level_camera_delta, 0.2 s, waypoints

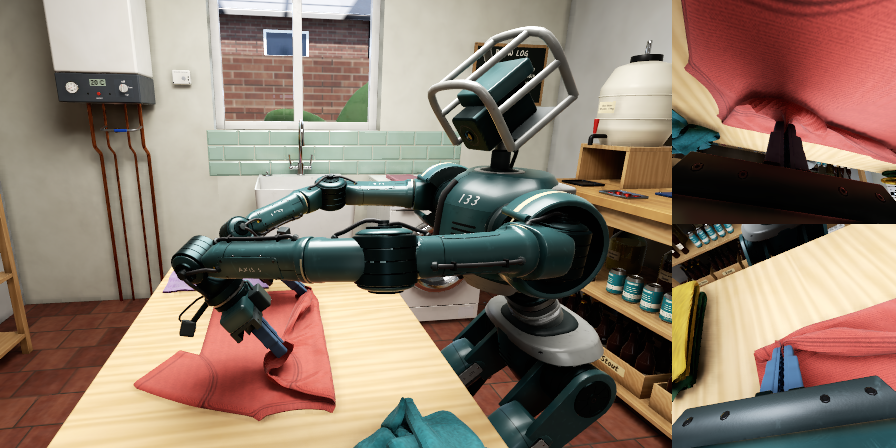R -81 402 896, 70 71 8, 5 6 -100, 3. L -96 387 618, 58 81 9, -15 0 99, 3. Base. Camera 1230, 0 26 97, 100 -1 0

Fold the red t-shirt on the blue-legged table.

R502499502505512501497 L506493501500500498497 B500500500
